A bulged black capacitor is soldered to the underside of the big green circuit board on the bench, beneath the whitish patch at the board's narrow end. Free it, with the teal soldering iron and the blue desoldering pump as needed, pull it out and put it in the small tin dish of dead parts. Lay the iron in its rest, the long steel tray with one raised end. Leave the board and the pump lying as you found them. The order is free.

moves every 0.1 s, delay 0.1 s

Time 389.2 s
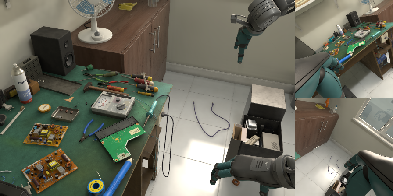C537 R586617481494600500519502598096t515488623i521606624m504606625r487607622e670543471 L557639352496599512586509451096t515512623i521394624m504394625r487393622e587638254

hold
Lm500502500
Li498500500m500519499r500511501
Li496500500m500544485r500542494
Li495500500m502554462r502563467
Lm502539457r503549448
Li498500500m502516470r502521457
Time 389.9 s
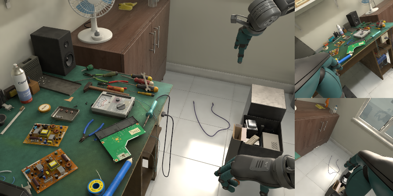C537 R586617481494600500519502598096t515488623i521606624m504606625r487607622e670543471 L558639352496599512586509451073t515512623i516396624m506453590r489458589e587638254

Lr501502478
Lm500501494r500500492
Rt500501500i500499500m500499500r500499500 Lt500499500i500501500m500500496
R500505502498496500500t500512501i500488501m500488500r500488500 L495497507503500504500t500495501i500504501m500500497
R500514504495490499500t500512501i500486501 L486492518508501510500t500492501i500506501
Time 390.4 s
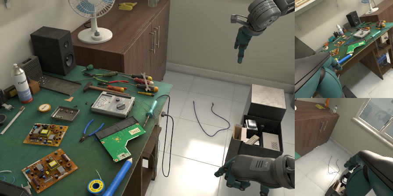C537 R586618481494600498517503598095t515492624i521601625m504603625r487603622e671544472 L557639353494599514586512451069t515510623i515397624m506456575r490460566e587638254

R500520505494485499500t500514501i500487500m500488500r500489500 L481489526511502514500t500493502i500507502
R499521504494484499500t500513500i500488500m500488500r500488500 L480488527512503516500t500489502i500513502m500500497r500499498
R498521502494484499500t500513500i500488500m500488500r500488500 L482487526511504517500t500499500i500501500m500501500r500499500
R498520500495483499500t500512500i500488500m500488500r500489500 L485487525510506517500m500500501r500500501
R497519498496483500500t500511500i500488500m500488500r500488500 L487486525510507516500
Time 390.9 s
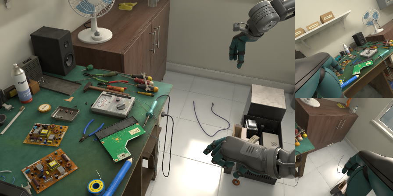C537 R585628482499599487489513599052t515513624i521579625m504582625r488583622e675551477 L546632367470589533575544451057t515502625i515404626m506457574r490459566e588641257

R496519497496483501500t500509500i500495500m500488500r500488500 L489486525509507516500
R495518496497483501500t500503500i500495500m500495500r500495500 L491487524508508517500
R494517495498483501500t500502500m500496500r500496500 L493487523508509517500
R493516494498483502500t500500499i500499500m500499500 L495488521507510516500
R493516494498483502500t500508498i500496499m500496499 L497489521505511516500
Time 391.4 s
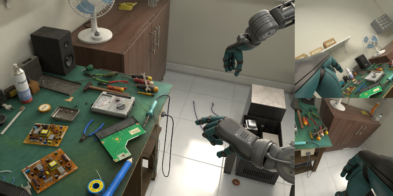C537 R582638480503598482459517590035t515521624i521571625m504571625r488571622e678557479 L541624380452572551550570449060t515504624i515402625m506456575r490460566e589643260

R493515494499483502500t500501500i500499500m500499500 L500491521504511516500
R493514493500483502500t500506499i500496499m500498499 L501493520503512516500
R492513492500483503500t500498501i500501500m500501500 L503494518502513515500
R491513491500483503500 L504496517501513515500
R491512491501483503500i500502501 L506498516500513514500
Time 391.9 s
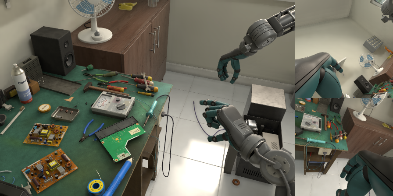C537 R578645476505598483433516572030t515524624i521569625m504570625r488571622e677561480 L542620391447555565517581444060t515504624i515402625m506456575r490460566e586641261

R492511492502483504500 L506501516498514514500
R491510491502483504500 L506503514497514514500
R491510490502483504500 L507505512496514513500
R491509490503483504500 L508507511495514513500
R492509490504484504500 L507509510494514513500
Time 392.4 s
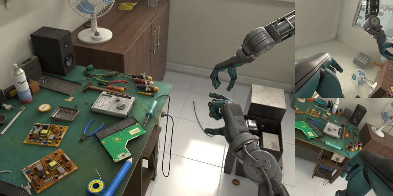C537 R574651471503599489413508548032t515523624i521570626m504570625r488571622e675563481 L546621399452546574482578440060t515504624i515402625m506456575r490460566e578632260

R491508490504484505500 L506511509492514512500
R491508490504484505500 L506513507491514511500
R494505493503488504500 L505514504490513511500
R498503497 L505517503490513511500
R500501499 L503518501489513510500
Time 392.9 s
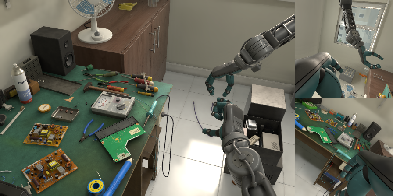C537 R570654467499600495404500528032t515523624i521570626m504570625r488571622e673564481 L549628402460549577452561437060t515504624i515402625m506456575r490460566e568612261

L502519499487512510500
L500519497486511510500
L498521495486511509500
L497521494485511508500
L495521492485510508500
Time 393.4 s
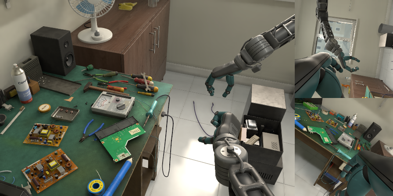C537 R570654467499600495404500528032t515523624i521570626m504570625r488571622e673564481 L549640400466560572430535437060t515504624i515402625m506456575r490460566e562591267

L494520490484509508500
L492521487483508508500
L490520486483507508500
L489519484483506508500
L491513487486504506500
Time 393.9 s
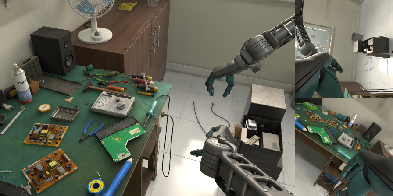C537 R570654467499600495404500528032t515523624i521570626m504570625r488571622e673564481 L544651393465574557419506442060t515504624i515402625m506456575r490460566e561573277

L495506494493502503500
hold
hold
hold
hold
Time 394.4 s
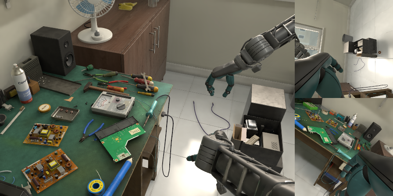C537 R570654467499600495404500528032t515523624i521570626m504570625r488571622e673564481 L543652391463576553418500443060t515504624i515402625m506456575r490460566e562570280

R500501500 L501501500e500503497
R500505500e501507501 L501505500e500508498
R500513500e501515501 L500513500e500515499
R500521500e500520500 L500521500e500521500
R500527500e499524500 L500527500e500526501
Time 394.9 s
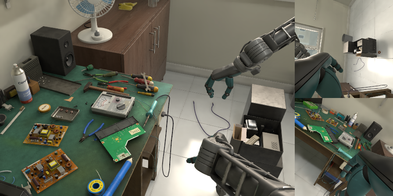C537 R570659467499600495404500528032t515523624i521570626m504570625r488571622e673569481 L543658391464576553418500443060t515504624i515402625m506456575r490460566e561576279

R500528500e499525500 L500528500e499527501
R500525500e500524500 L500526500e500525500
R500521500e501522500 L500521500e500522499
R500515500e503519500 L500514500e501516499
L500506500
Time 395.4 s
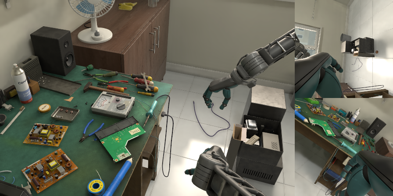C537 R570671467499600495404500528032t515523624i521570626m504570625r488571622e673581481 L543670391464576553418500443060t515504624i515402625m506456575r490460566e561588279

hold
hold
hold
hold
B501500500
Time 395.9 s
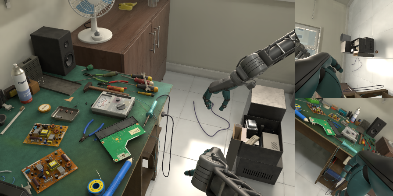C537 R570672467499600495404500528032t515523624i521570626m504570625r488571622e673582481 L543670391464576553418500443060t515504624i515402625m506456575r490460566e561588279

B508500500
B519500500
B533500500
B545500500
B555500500
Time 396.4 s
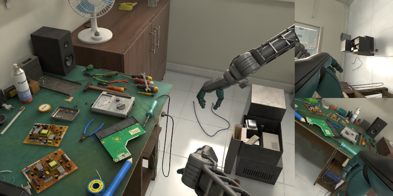C537 R559672471499600495404500528032t515523624i521570626m504570625r488571622e661582485 L532670395464576553418500443060t515504624i515402625m506456575r490460566e550588283

B561500500
B565500500
B565500500
B563500500
B558500500
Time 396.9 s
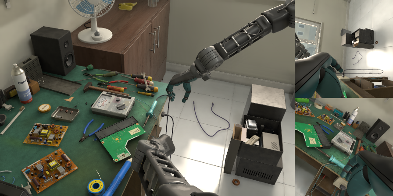C537 R530671481499600495404500528032t515523624i521570626m504570625r488571622e636582494 L503670405463576553418500443060t515504624i515402625m506456575r490460566e525588292

B550500500
B539500500
B527500500
B514500500
hold
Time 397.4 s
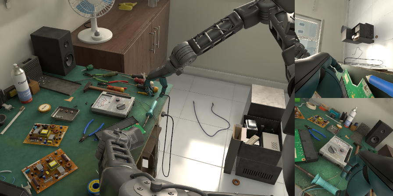C537 R509671488499600495404500528032t515523624i521570626m504570625r488571622e612582502 L482670412463576553418500443060t515504624i515402625m506456575r490460566e501588300

hold
hold
hold
hold
hold
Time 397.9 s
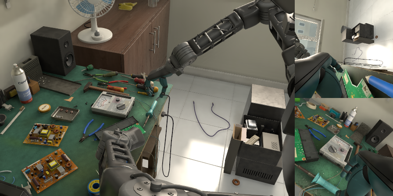C537 R509672488499600495404500528032t515523624i521570626m504570625r488571622e613582502 L483670412463576553418500443060t515504624i515402625m506456575r490460566e501588300

hold
R497512498 L496512504
R494523496 L491524508
R493529495 L489531510
R494526495500499500500 L489528510
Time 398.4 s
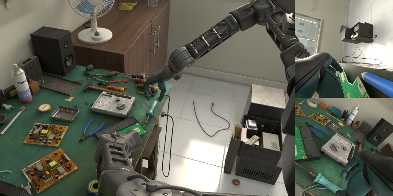C537 R507679487499600495404500528032t515523624i521570626m504570625r488571622e607584501 L479678414464577553418500443060t515504624i515402625m506456575r490460566e500595304

R497522497e484505498 L492524508
R499517499e486501497 L494518507
R500515500e490501498 L495514507
R501514500e493503499 L496513506
R501508500e495502499 L498508503
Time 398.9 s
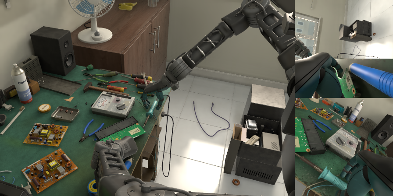C537 R507689486499600495404500527032t515523624i521570626m504570625r488571622e600585500 L476687418464576553418500443060t515504624i515402625m506456575r490460566e499604310

R500503500
Rm500501501
Ri500501500
Rm500502501
hold
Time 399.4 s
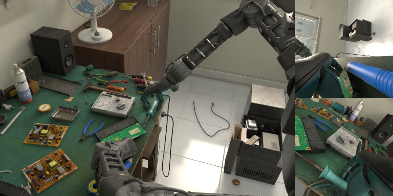C537 R506689486498600495404500527031t515523624i521570625m504569624r488571622e600585500 L476688418464576553418500443060t515504624i515402625m506456575r490460566e499604310

Rt500501500i500501500m500503502
L501501499
Ri500501500
Rm500504502
hold
